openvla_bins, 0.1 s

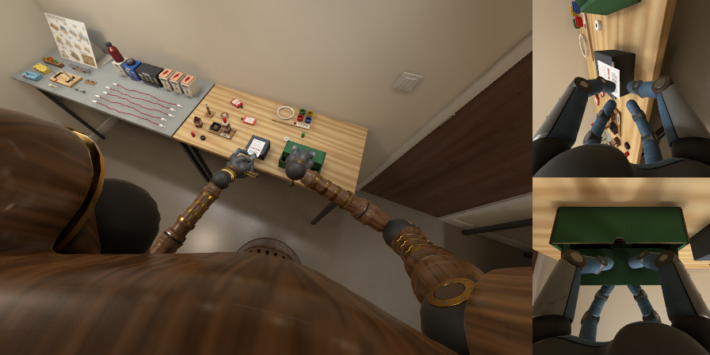R 191 -104 958, 27 -27 93, -46 -88 -12, 46, tips 0 -33 177, 33 -2 177, -2 33 177, -33 1 177. L -99 -108 999, 32 -42 85, 49 84 23, 36, tips 0 28 179, 27 0 179, 0 -27 179, -28 0 179. Base. Camera 945, 0 -44 -90

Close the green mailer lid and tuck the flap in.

127 130 130 119 126 129 57 128 128 128 128 128 128 128 128 128 128 128 128 128 128 128 128 128 128 47 128 128 128 128 128 128 128 128 128 128 128 128 128 128 128
